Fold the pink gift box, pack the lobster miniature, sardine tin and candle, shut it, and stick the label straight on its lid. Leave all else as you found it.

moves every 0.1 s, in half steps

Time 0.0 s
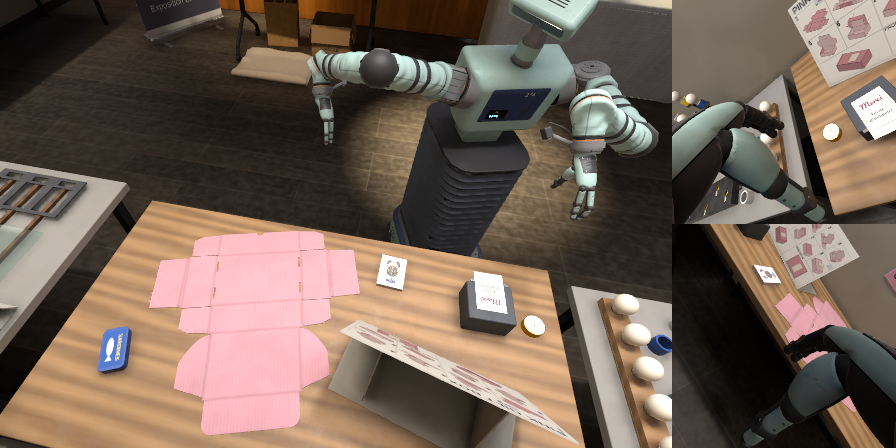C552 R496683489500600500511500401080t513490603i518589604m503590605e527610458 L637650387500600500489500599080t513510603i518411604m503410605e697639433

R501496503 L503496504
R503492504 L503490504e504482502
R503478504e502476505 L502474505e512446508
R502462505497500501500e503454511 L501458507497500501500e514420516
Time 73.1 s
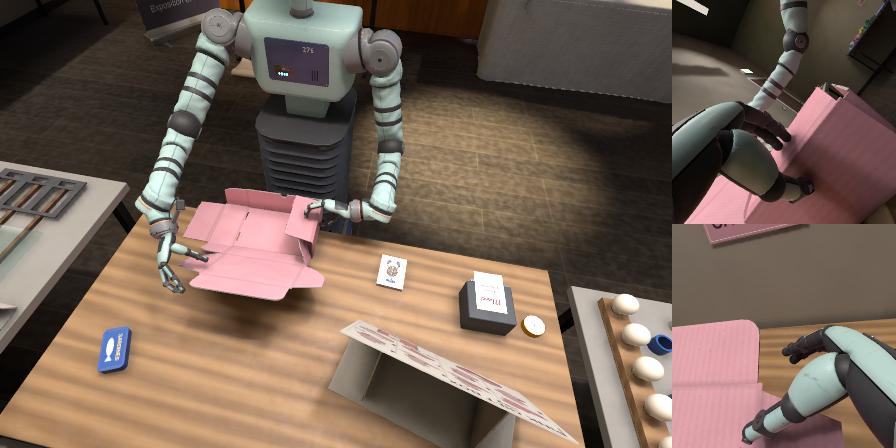C552 R415691357575557468461500408080t512493604i518585605m504585605e390664466 L487707416432573492573567486044t513489604i518432605m503432605e550693484

hold
hold
Li500503500
hold
R502496501
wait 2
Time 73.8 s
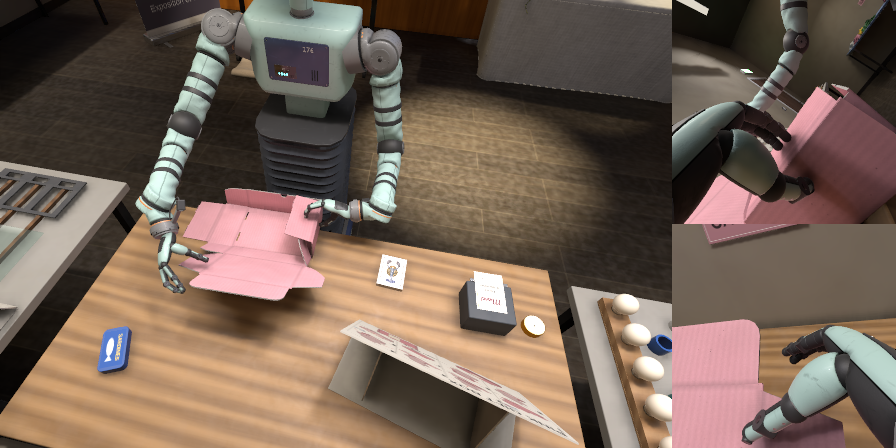C552 R415691357575557468460500408080t512493604i518585605m504585605e390664466 L487707416432573492573567486044t513489604i518432605m503432605e550693484

hold
R527496500
R555494497
R564490497 Li500503500
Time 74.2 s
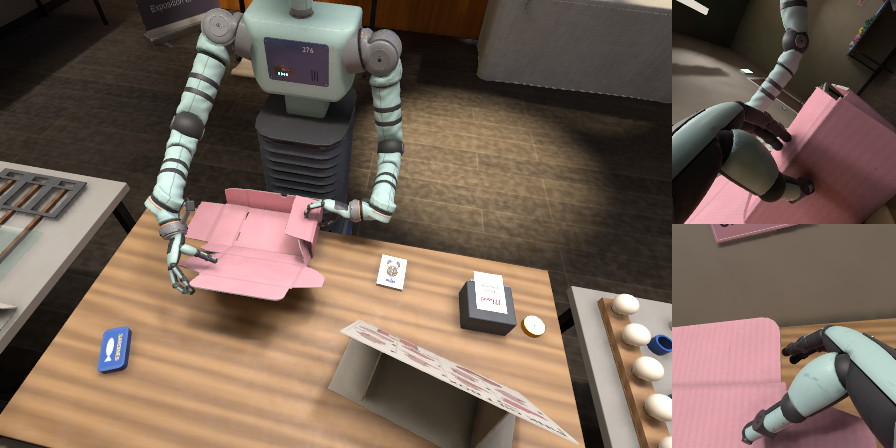C552 R423690356575557468460500408080t512493604i518585605m504585605e392664465 L487707416432573492573567486044t513489604i518432605m503432605e550693484

R560484502500498500500
R537466519500496500500
R517448538500496500500
R506444550500492500500
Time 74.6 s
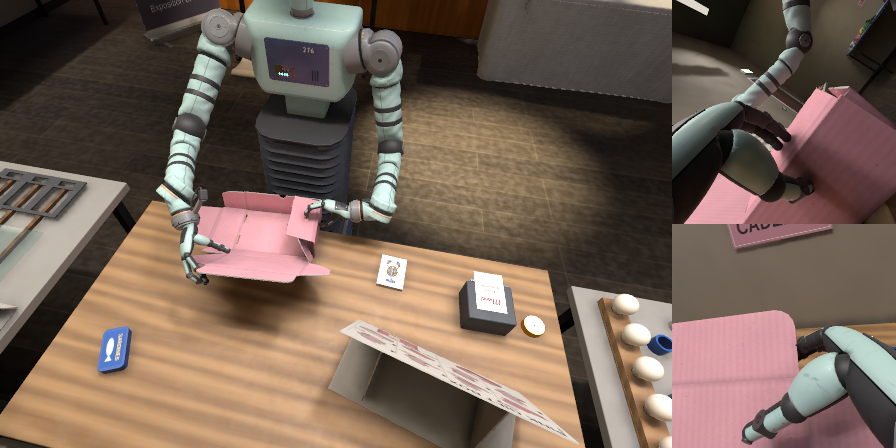C552 R430683361576558470463500407080t512493604i518586605m504585605e392667467 L487707416432573492573567486044t513489604i518432606m503432605e550693484

R503446555498488499500
R502448557498486499500
R502450557501484498500
R502452557501482498500
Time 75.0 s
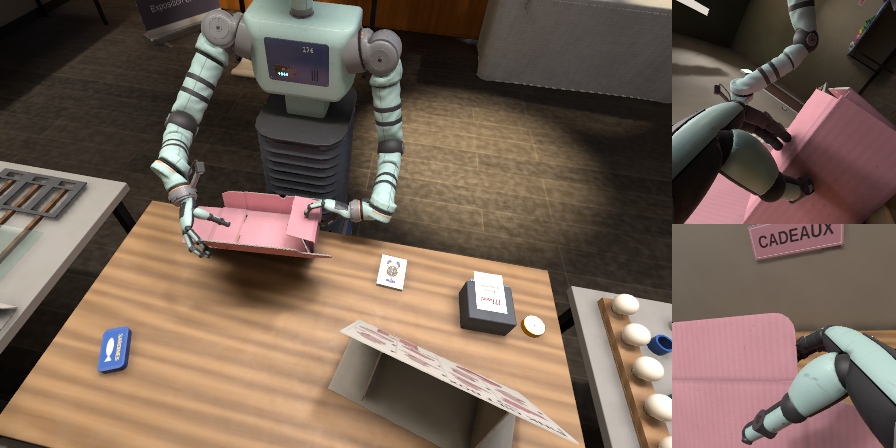C552 R431672373579557477472500404080t512493604i518586605m504585605e384669474 L487707416432573492573567486044t513489604i517432606m503432605e550693484

R502454557500484500500
R502460562500484500500
R504466567500482500500
R503468569500482500500
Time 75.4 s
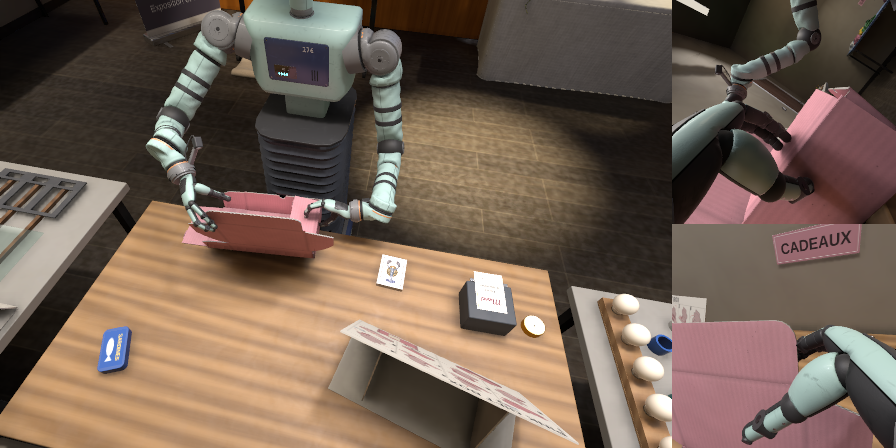C552 R432665387580558486483499401080t512493604i518586605m504585605e377668479 L487707416432573492573567486044t513489604i517432606m503432605e550693484

R504470567501484498500 Li501503499
R505476568501486498500
R505478570500486500500
R505484573500486500500i500500499
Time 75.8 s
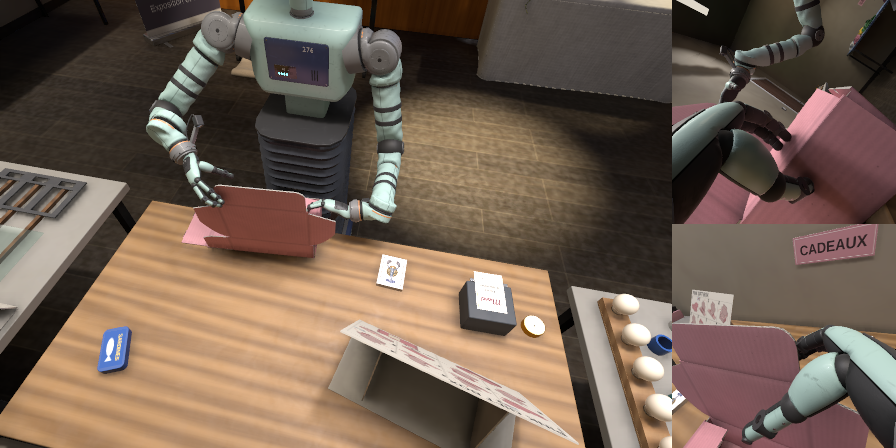C552 R433660402581558494493499400080t512493604i518586605m504585605e369668487 L487707416432573492573567486044t513489604i518432605m503432605e550693484

R505488573501486498500
R507490573501486498500
R507492569500488500500i501502498 Li499503500
R505494543i501503498
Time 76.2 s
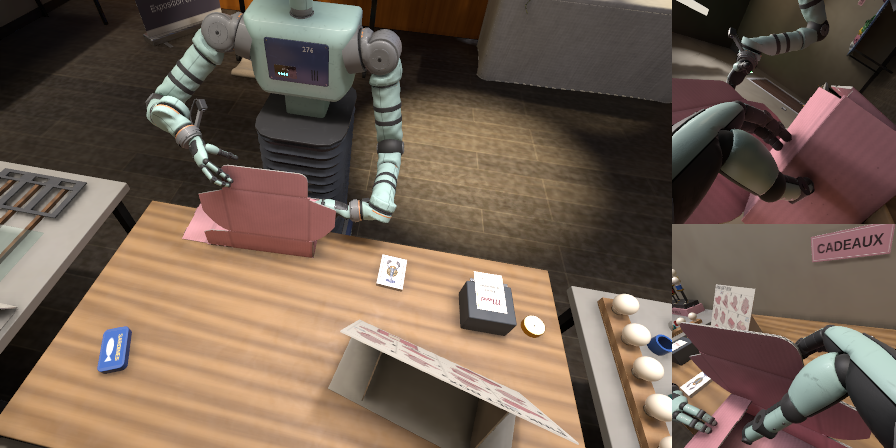C552 R434659417582558500501499400078t512493604i518583606m504585605e364667496 L487707416432573492573567486044t513489604i518432605m503432605e550693484

Ri501504497
Ri501505497
Ri500505497 Li500503501
Ri500502499
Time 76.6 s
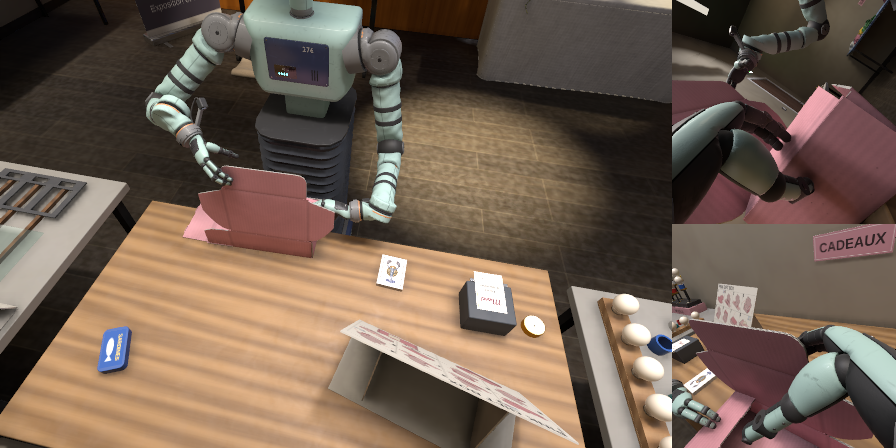C552 R434659417582557501501500400080t512493604i518588603m504586605e363667496 L487707416432573492573567486044t513489604i518432605m503432605e550693484

Ri499499501
Lt500498500i500504500m500502500
Ri500498502 L501500503496496498500t500494500i500504499
Ri500499501 L500502500495492497500t501485498i500509498m500505499
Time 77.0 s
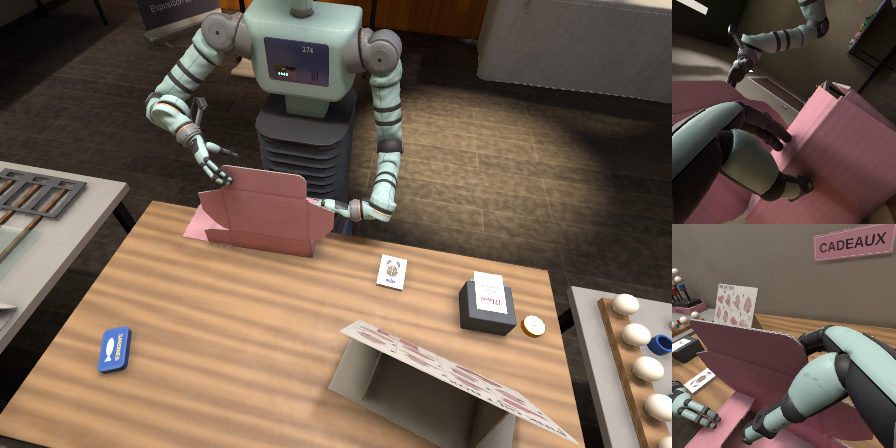C552 R434658417582557501501500400080t513493604i518587605m504586605e363667496 L487708416432573489574566487040t513486604i518432606m503434605e550693485

L500502500493490496500t502476494i500517496m500508498
Ri500498501 L501502498494490495500t501485497i500512498m500505499
L501502498495492493500t500493499i500509499m500504500
L500502496495496493500t500503501i500503500m500500501
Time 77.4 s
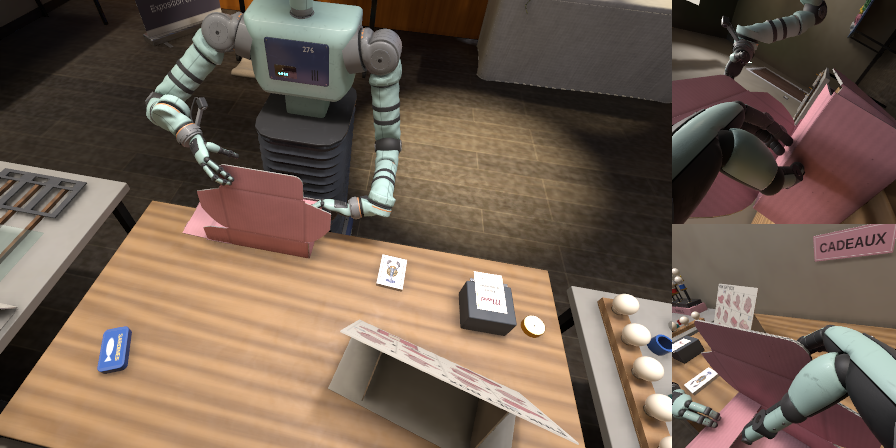C552 R434658417582557501501500400080t513493604i518585606m504586605e363667496 L488708415436575482577563489021t513473602i518439605m503440604e548694488

L501502494494498490500t500504501
L500504491495498488500i500503500
Ri500501499 L499506488493496483500
L497508487490496475500
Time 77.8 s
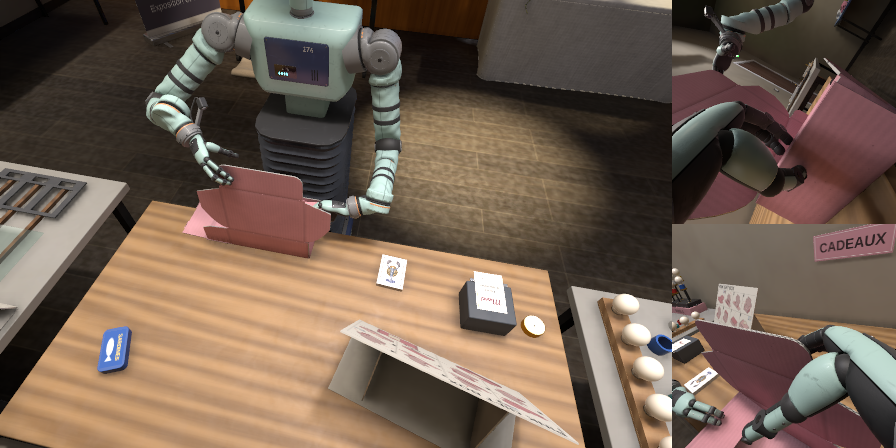C552 R434658417582557501501500400080t513493604i518585605m504586605e363667496 L488709413445580477583554487026t513477603i518437605m503439605e548694487

Ri500501500 L496510491491496469500
L493514492491496464500
L490520493491498461500e488500489
L488526492491498461500
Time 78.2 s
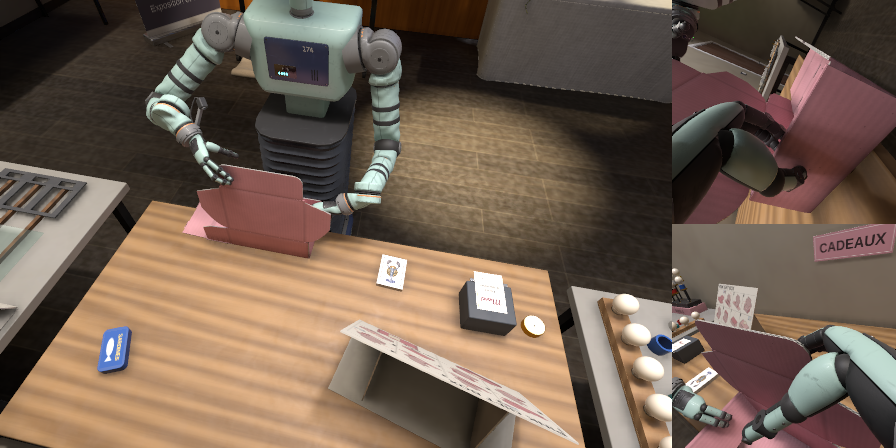C552 R434658417582557501501500400080t513493604i518586605m504586605e363667496 L486713411467590470594530486026t513477603i518437605m503438605e547693484

Ri500499500 L490530493491498466500
L493530496491500473500t500505501i500502500e496498491
L495530497494500477500t500505501e498498490
L495528497495500479500t500499500i500502500
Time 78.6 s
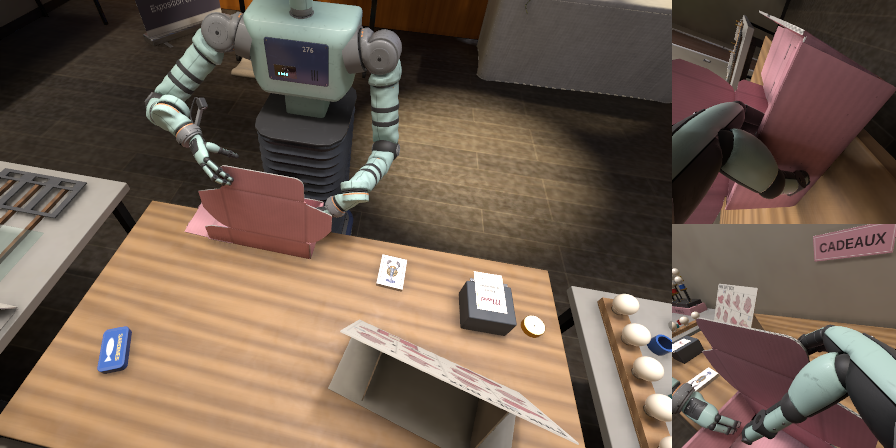C552 R434658417582557501501500400080t513493604i518585605m504586605e363667496 L485720409486593465598510485031t513482604i518438605m503439605e546693482

L497516496494498486500t501482496i499510498m500504499
L504504497t503469489i499518495m501509498
L505498498496496498500t504466485i499521493m501511496
L506496496496496500500t504472488m500511497
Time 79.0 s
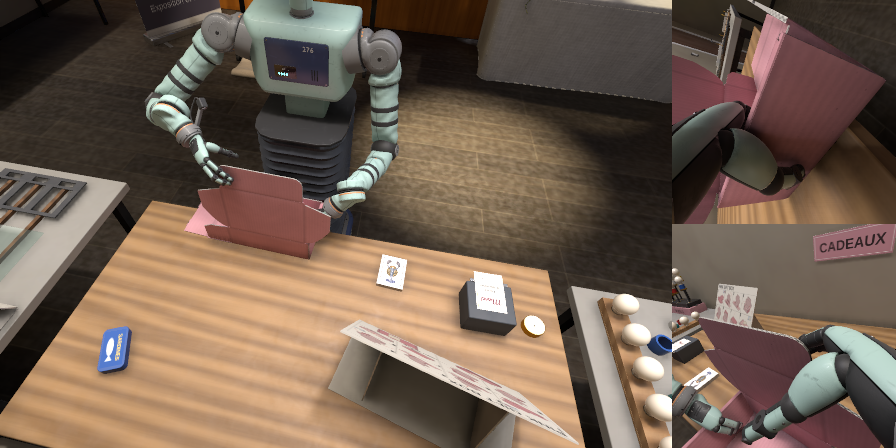C552 R434658417582557501501500400080t513493604i518586605m504586605e363667496 L485721408491592462599504487019t512474603i517442604m504441604e545693483

L505496496496498500500t503480493i500516496m500509498
L504496497496498500500t503481492i500514496
L505494498496496500500t503479491i500514496m500507498
L506494496496496500500t502484494i500510497m500504499
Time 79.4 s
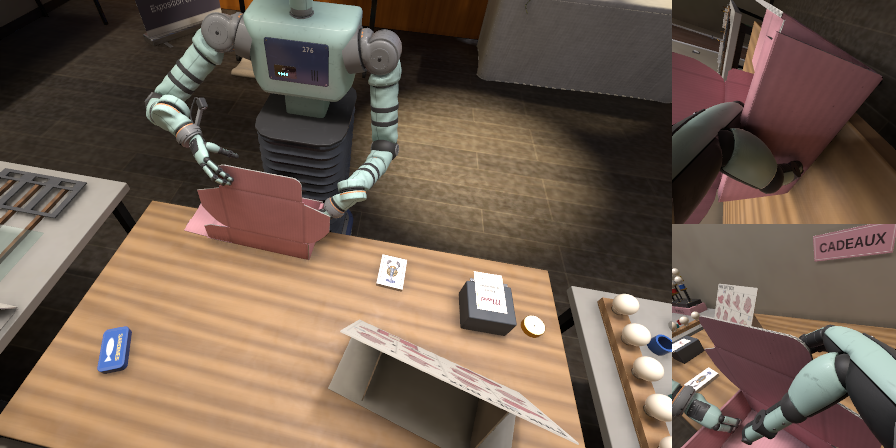C552 R434658417582557501501500400080t513493604i518586605m504586605e363667496 L486721408491591459599504488012t513471602i518446604m504445604e545694484

L506496496496496500500t502481493i499513496m500508498
L505496498496496498500
Lm500508498
Lt503479491i500513496m500508498
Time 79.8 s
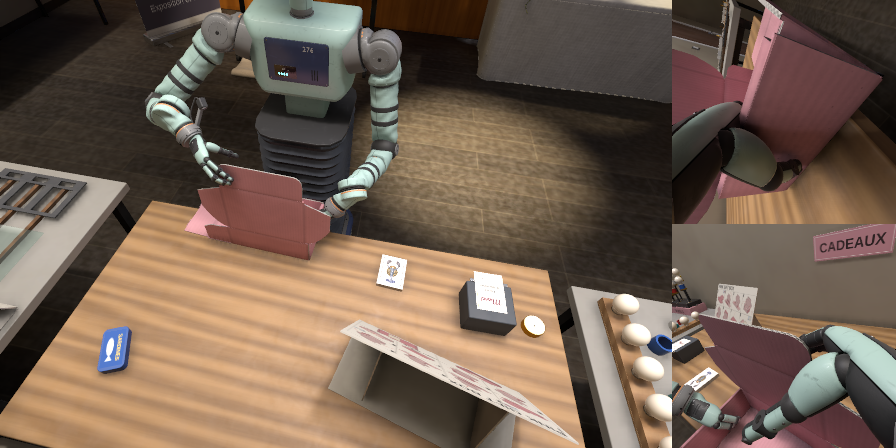C552 R434658417582557501501500400080t513493604i518586605m504586605e363667496 L487721407493590457599503490007t513468602i517450604m503447604e545694484

L502498501t503481492
Lm501507497
Lt503482492m501508497
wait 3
Lt502481492i499511496m500508497
L503496504
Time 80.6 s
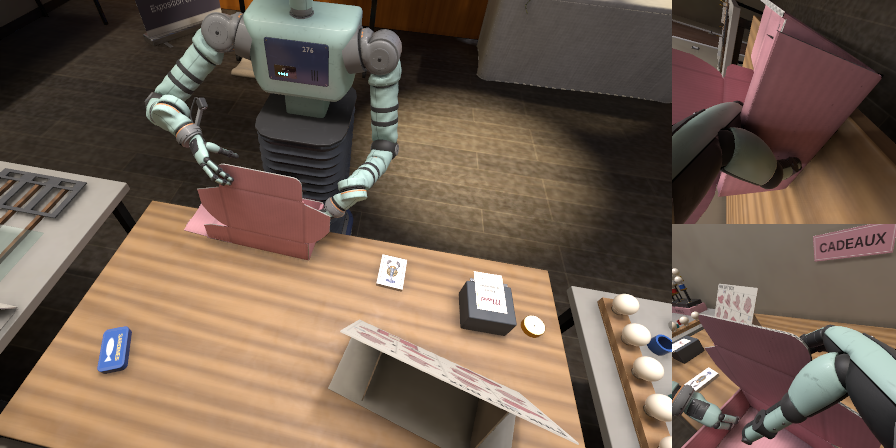C552 R434658417582557501501500400080t513493604i518586605m504586605e363667496 L487721407493590457599503490004t513467603i518451604m504448604e545694484

hold
hold
hold
L499504502496504500500
L498512504490510497500
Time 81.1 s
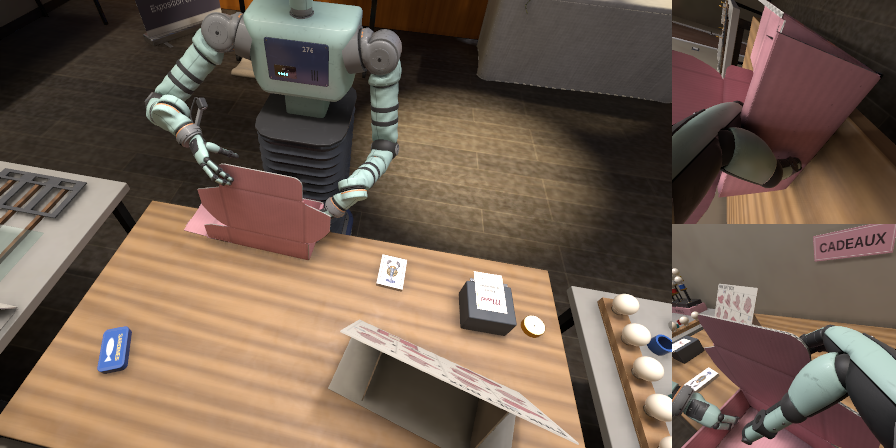C552 R434658417582557501501500400080t513493604i518586605m504586605e363667496 L487721407492589456599503489004t513467603i517451604m504448604e545694485

L497516505490512497500t503481491i500512495
L500520504490510497500t502484493i500510496m500507497
L501518503t501494498i500503499m500502499
L503518504496504498500t501500500i499499500m500499500
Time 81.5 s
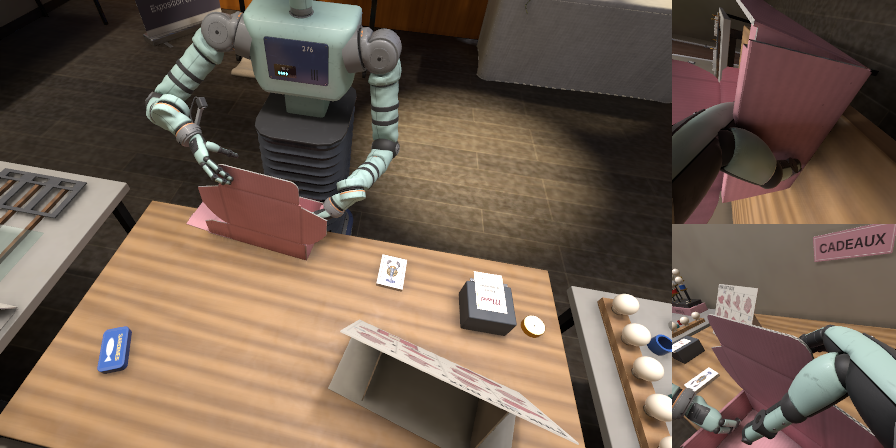C552 R434658417582557501501499400080t513493604i518586605m504586605e363667496 L486722407492587452599500483005t512468603i518451604m504449604e546694485

Lt501501500i499498500m500498500
L504514500t501498499i500499500m500499500
L504506500t501499499i500499500m500498500
L504498500t501501499i500497500m500497500
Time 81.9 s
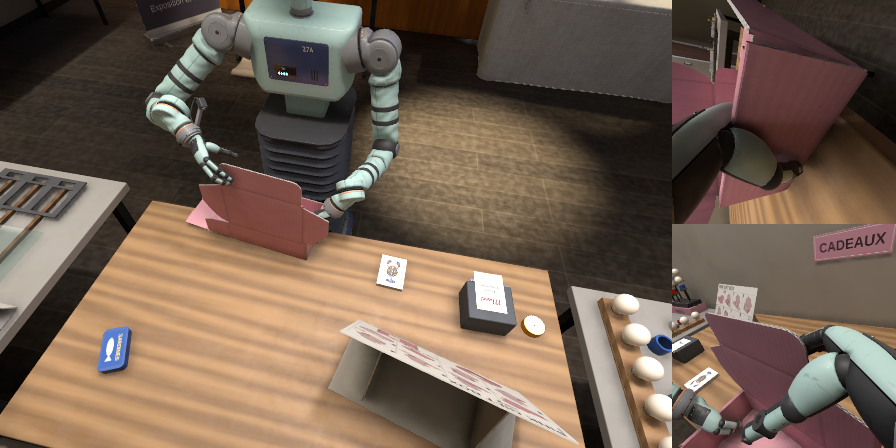C552 R434659417582557501501500400080t513493604i518586605m504586605e363667496 L486723407492588452598499482009t512470603i517450604m504448604e546694484

R502496501 L503492499t501511501i500489501m500491501
L502488501t501520501i500483501m500486501
Lt501522501i500487501m500489501e495500506
Lt500512500i500494500m500494500
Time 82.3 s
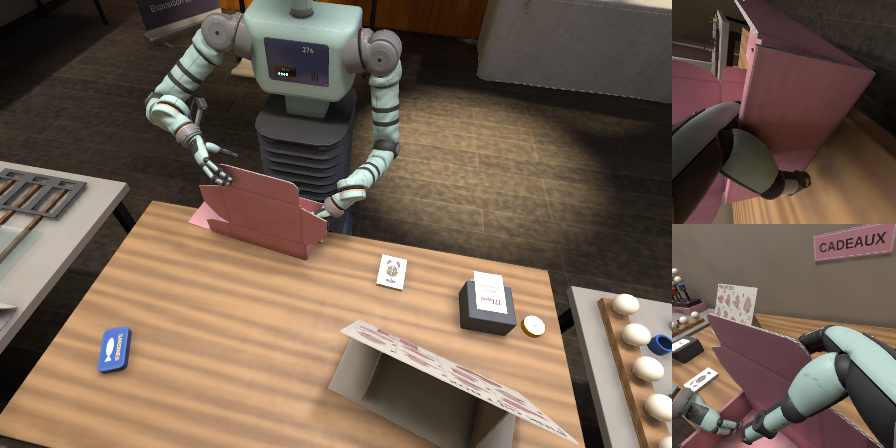C552 R434658417582557501501500400080t513493604i518586605m504586605e363667496 L487721407492587451598499482039t513486604i517435605m504435605e546694485

L501496503499500502500t500502500
hold
L501494503
R499498493e506504492 L504474509
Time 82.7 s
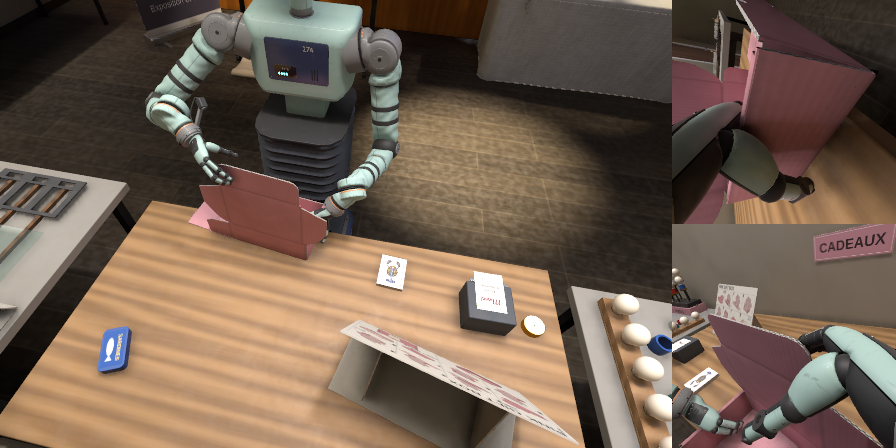C552 R434658417582557501501500400080t513493604i518586605m504586605e363667497 L486721407491587451598500482043t513489604i517434605m504433605e546694485

R496498487e507502490 L506452519
R489496487e502498492 L508442524
R479496493 L509440522
R462498503 L507442522
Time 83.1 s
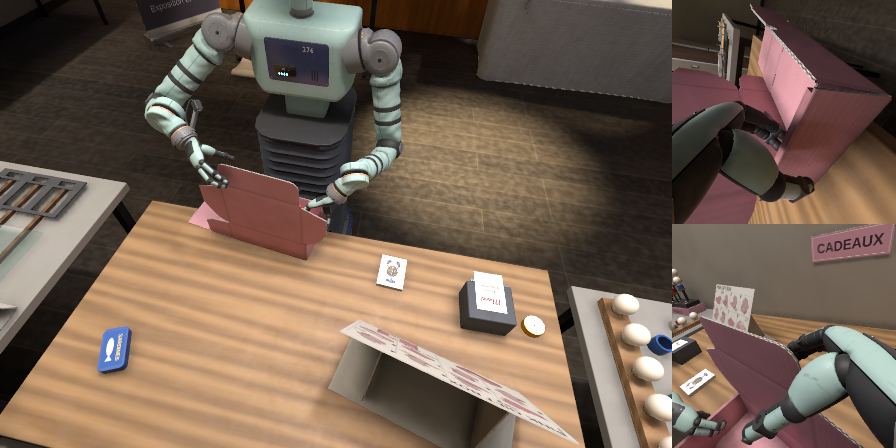C552 R431658414582557501501500400080t513493604i518586605m504586605e363667496 L488710412491587451598500482042t513488604i517434605m504433605e549693485

R446496513 L505444521
R439498518 L504466513
R443498520 L502488505
R466498514
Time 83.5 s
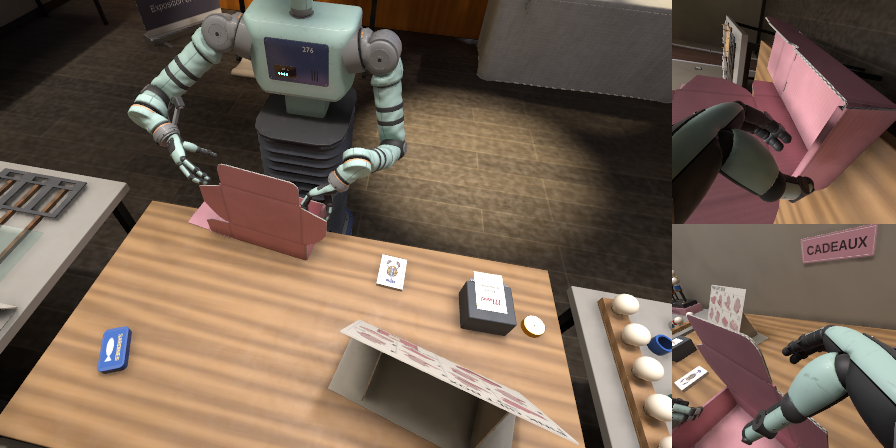C552 R419658418582557501501499400080t513493604i518586605m504586605e358664503 L489702414491587451598500482042t513488604i517434605m504433605e552692484

L502498501
hold
hold
R502496501
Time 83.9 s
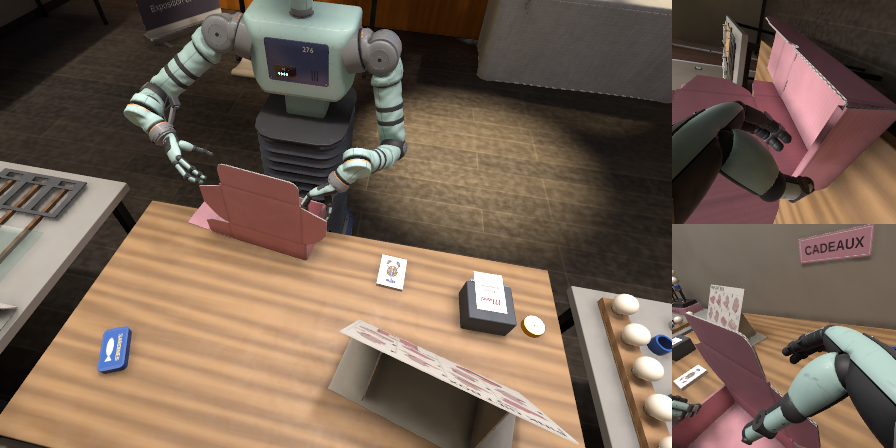C552 R417658418582557501501500400080t513493604i518586605m504586605e357664504 L489702414491587451598500482042t513488604i517434605m504433605e552692484

hold
R487518500t500502500i500499500m500499500e510514507 L496486512509498505500t500503500i500496500m500497500e494500499
R463558492501504498500e519532523 L487466529524494515500
R449586490501508494500i500498501e527544534 L477460536536490518500t500505500i500495500m500495500
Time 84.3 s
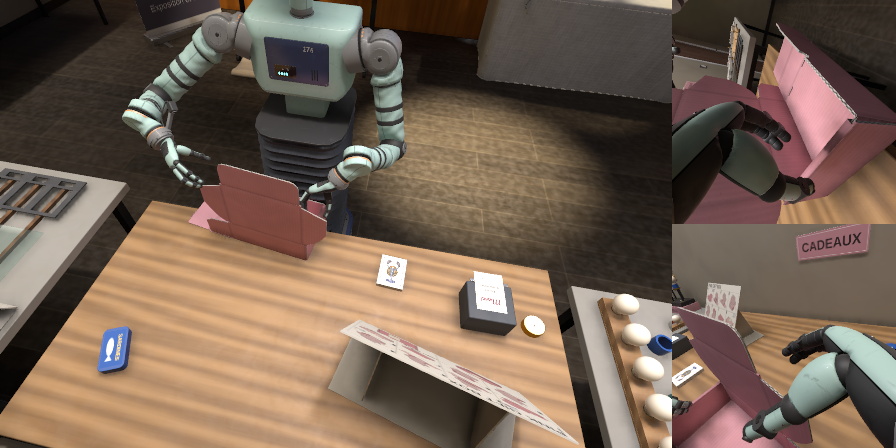C552 R413664417582557500500500400078t513494604i518585605m504585605e359667507 L487699417488590458599506484046t513490604i517431605m504431605e551692483

R446596490499512488500t500508501i500494501m500497500e535550536 L470470527540486514500t500507500i500494500m500493500
R449598490497514487500t500503500i500497500m500498500e542552533 L459492515537480506500t500504500i500496500m500496500
R453600487496518487500t500502500i500497499m500496500 L446518508532474499500t500508500i500492500m500492500
R455596486496522487500t500502500i500499499m500495500 L442538499528468494500t500503500i500497500m500497500e461502484
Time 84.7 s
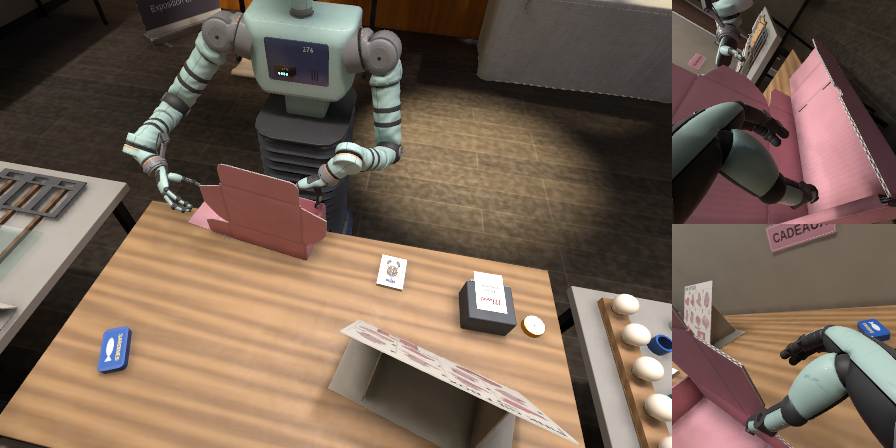C552 R402686414587548491490499400070t513499605i518580606m504583605e368678514 L478698422488598482599513502059t513496604i517425605m503425605e546692478

R456590484495522488500t500501500i500501500m500499500 L447554484522462491500t500508500i500493500m500492500e470498484
R461588480497522492500t500510501i500495501m500498500 L457564471518460491500i500495500e472498484
R466588478501522494500t500501500i500497500m500498500 L463566463514462494500e479494476
R479580480500526491500t500503500i500498500m500498500 L470560462512466495500e485492472
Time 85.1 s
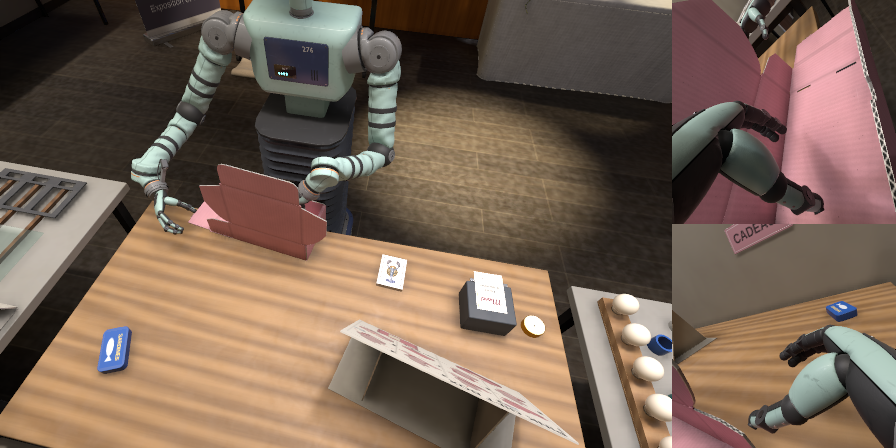C552 R393706410588541476474498403061t513504605i518577606m504579605e378685513 L468712417497600496595504532073t513504604i518418605m503418605e540691473

R498564483499536488500t500512500i500492501m500494500 L482550466507474495500e490490472
R507542490498532490500t500499500i500500499m500499500 L490532477504482497500e495492479
R506514496498518495500t500509500i500493500m500496500 L498510490
R504498500500506500500t500494499i500503499m499500500
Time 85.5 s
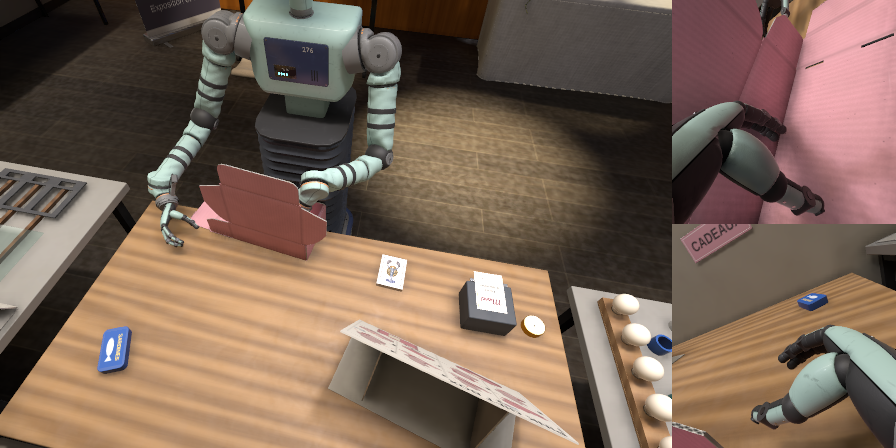C552 R392717406584534458456500410054t513508605i518573606m504576605e388690514 L465720412500600500589500545074t513504604i518418605m503417605e538690469

hold
Rm500501500
R513498497 L502504501
R534502491 L501514503
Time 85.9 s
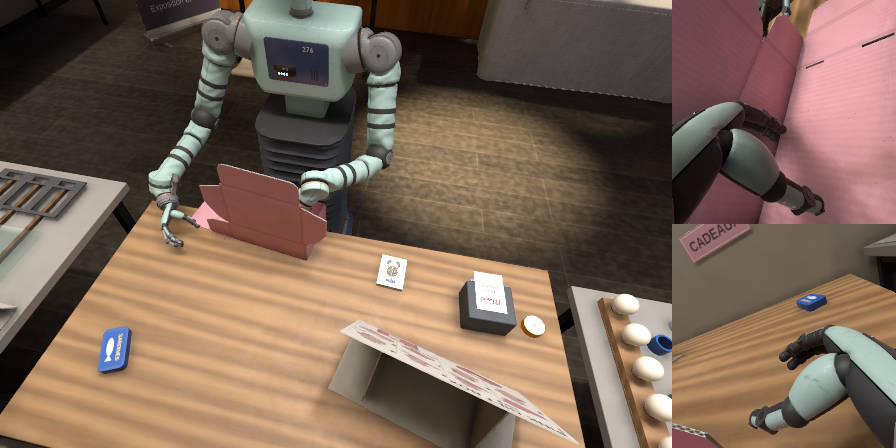C552 R393717406584535458455500411059t513504604i518576605m503576605e388690514 L465720412500600500589500545074t513504604i518418605m503417605e539690469

R549504492 L501520503
R549504501 L502518501
R541504517 L504516502
R532506534 L501512503
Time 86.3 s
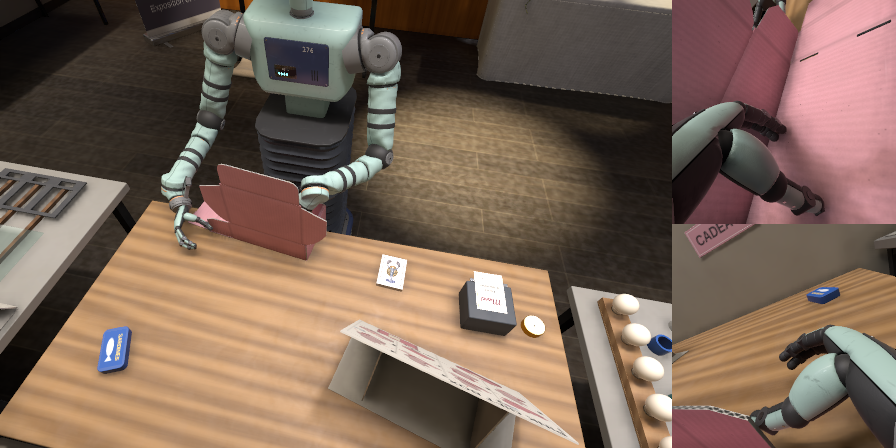C552 R403718406584535458455500411060t513503604i518576605m504576605e393692516 L464724412500600500590501545074t513504604i518418605m503417605e539690470

R527506543500502500500 L503510504
R535504541501504503500 Lm500500501
R544502532502504505500t500499500 L502510501
R548500520504506506500
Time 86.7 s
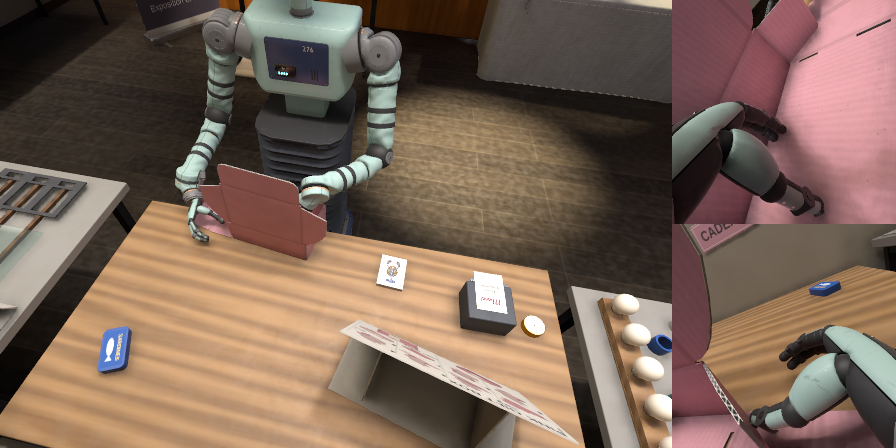C552 R409720414582536456453500412059t513504604i518576605m504576605e397694525 L464725412499600499589501545074t512504604i518418605m503417604e539690470

R551498510504506505500t500499500i500499500m500499500 Lm501500501
R550496499503506504500e525506508 Lt501499500
R547496493501504503500t500501500e512502499 Lt501498500
R539494491t501508500i500495500m500498500e498500495
